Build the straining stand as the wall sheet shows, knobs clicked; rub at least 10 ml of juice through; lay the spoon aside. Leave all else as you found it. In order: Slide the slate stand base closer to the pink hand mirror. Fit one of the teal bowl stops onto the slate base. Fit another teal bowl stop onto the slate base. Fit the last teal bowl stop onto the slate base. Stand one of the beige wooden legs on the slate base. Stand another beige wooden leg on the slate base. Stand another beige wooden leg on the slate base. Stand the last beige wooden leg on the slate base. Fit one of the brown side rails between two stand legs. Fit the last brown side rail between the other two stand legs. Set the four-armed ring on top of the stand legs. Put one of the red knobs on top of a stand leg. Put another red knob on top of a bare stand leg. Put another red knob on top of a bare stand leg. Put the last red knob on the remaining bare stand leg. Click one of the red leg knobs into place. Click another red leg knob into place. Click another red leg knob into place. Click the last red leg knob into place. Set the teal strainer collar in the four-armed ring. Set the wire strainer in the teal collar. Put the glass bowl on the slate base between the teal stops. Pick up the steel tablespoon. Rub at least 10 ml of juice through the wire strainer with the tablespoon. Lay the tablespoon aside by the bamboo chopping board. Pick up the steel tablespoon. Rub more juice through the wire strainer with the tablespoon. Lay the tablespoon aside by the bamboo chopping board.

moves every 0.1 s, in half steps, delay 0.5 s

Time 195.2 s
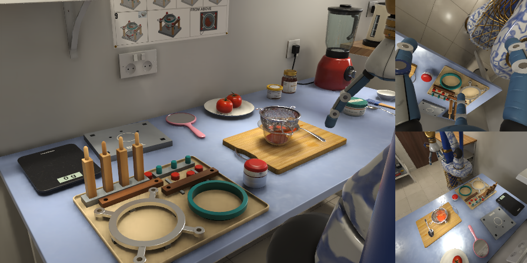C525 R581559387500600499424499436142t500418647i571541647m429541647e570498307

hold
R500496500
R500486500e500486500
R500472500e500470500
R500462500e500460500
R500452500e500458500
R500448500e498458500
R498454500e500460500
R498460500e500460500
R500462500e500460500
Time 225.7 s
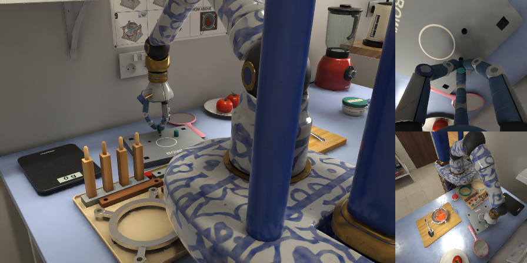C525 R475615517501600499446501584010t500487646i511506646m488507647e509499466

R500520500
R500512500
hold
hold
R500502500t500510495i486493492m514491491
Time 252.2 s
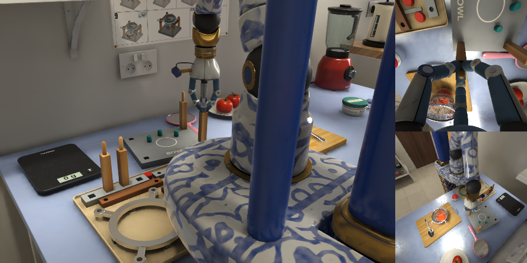C525 R510592499500600499505501600003t500491645i508505645m491504646e521470445

R501482503
R501476503
R500484500
hold
hold
R496508498503506495500
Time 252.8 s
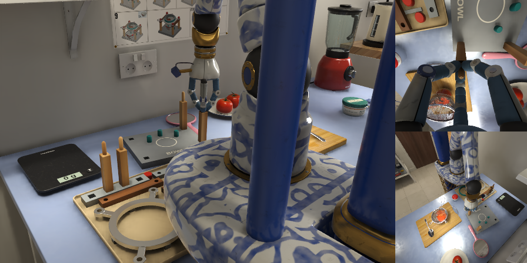C525 R509592499500600499504501600003t500491645i508505645m490504646e521470445

R496518496505510494500
R496520496504506496500
R501520498
R500520500
R500518500
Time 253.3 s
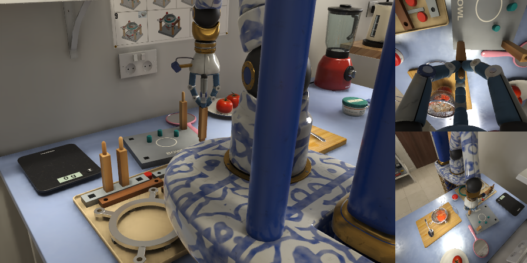C525 R509589500500600499505501600003t500491645i508505645m490504646e521469443

R500510500
hold
hold
Rt500514492i482489487m520490486
R500500500t500505497i493496496m507496496
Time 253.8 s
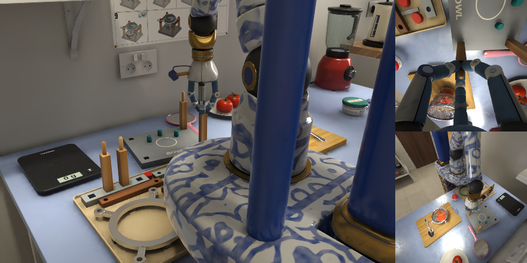C525 R509594499503600501509498600003t500491645i508505645m490504646e518471445

Rt500499500i500501500m499500500
Rt500499500i501501500m499501500
Rt500499500i501501500m499501500
Rt500498500i502501500m499501500
Rt500494500i505503500m495503500
Rt500492501i507504501m494505500
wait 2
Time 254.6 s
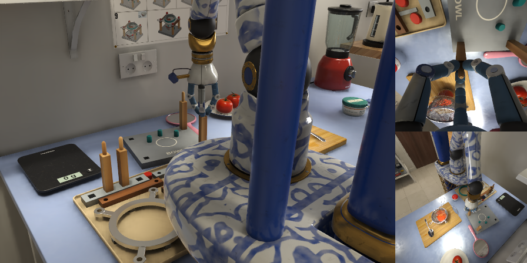C525 R509595499503600502509498600008t500488646i510506646m488505646e518471446

R500496500t500498500
R500482500
R500466500i501500500e515484483
R500458500e515480479
R497456496500498500500
R481460479500488500500
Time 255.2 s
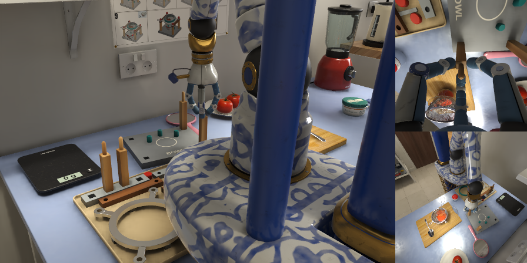C525 R509595499503600502509498600023t500480646i517510646m482510646e517471446

R463464459499476502500
R442476437497464501500
R427490423498456499500
R420498415497450501500
R419498412497450501500
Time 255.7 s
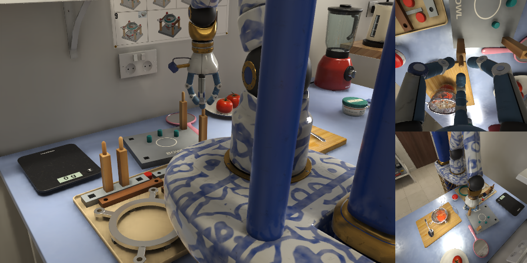C525 R509587499503600502509498600025t500479646i518510647m482510647e520467441

R421496413499450502500
R420496415497450501500
R420498415497450501500
R421498413497450501500
R421498413497452501500
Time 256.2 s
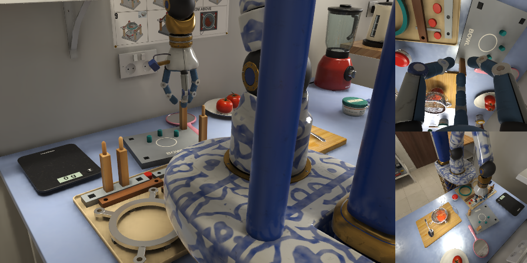C525 R492581481502600502473499596025t500479646i518510647m482510647e518461429

R420498415496452500500
R427498423496450500500
R437502434497454501500
R458518454497472501500
R477532475
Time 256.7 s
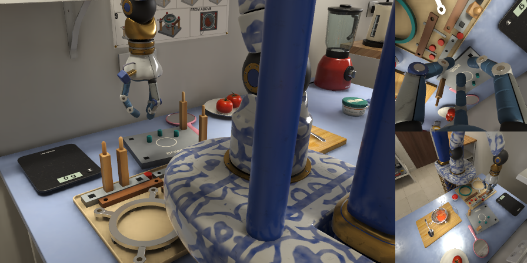C525 R470581458501600502431499573025t500479646i518510647m482510647e514460421

R489524490
hold
hold
hold
R503518499
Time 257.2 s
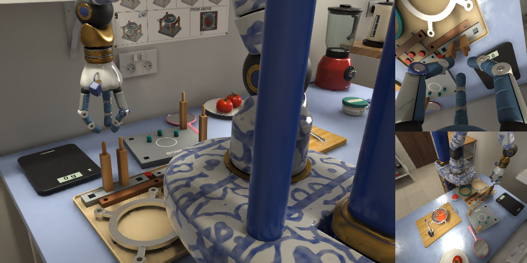C525 R452582439501600500408501540025t500479646i518510647m482510647e505462420

R504538497
R500544500
R500540500
R500522500
R500506500
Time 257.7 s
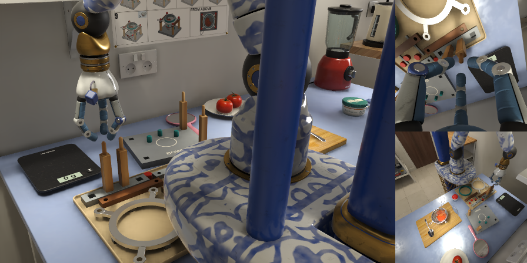C525 R450585438501600499408501539025t500479646i518510647m482510647e503463421

hold
hold
Rt500502500i498499500m502499500
Rt500504500i496498500m504498500
Rt500504500i496498500m504498500
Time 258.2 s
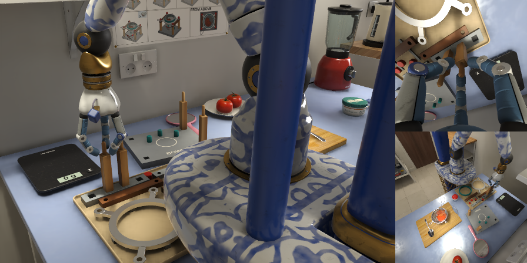C525 R451595437501600499408501540025t500479646i518510647m482510647e497467424

Rt500504500i496498500m504498500
Rt500504500i496498500m504498500
Rt500504500i496498500m504498500
Rt500504500i495497500m505498500
Rt500504500i495497500m505497500
Rt500504501i495497500m505497500
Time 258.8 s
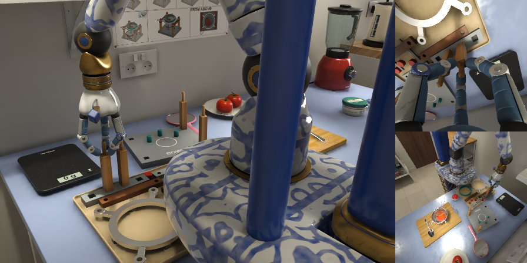C525 R451595437501600499408501540018t500483646i515508647m485508647e497467424

Rt500503499i495497497m505497497
Rt500510494i485491490m515492490
Rt500518488i476487481m524487481
R500496500t500520487i474486479m526486479
R500482500m525486480
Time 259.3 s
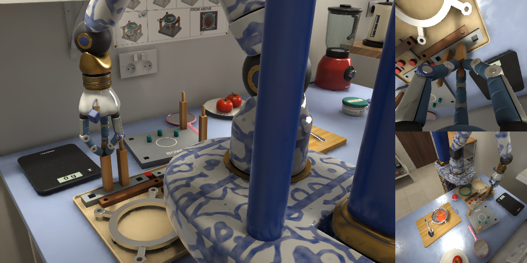C525 R451595437501600500408501540007t500488647i510506648m490506648e497467424

R500466500m525486481
R502458501
R500452500
R500434500
R500412500
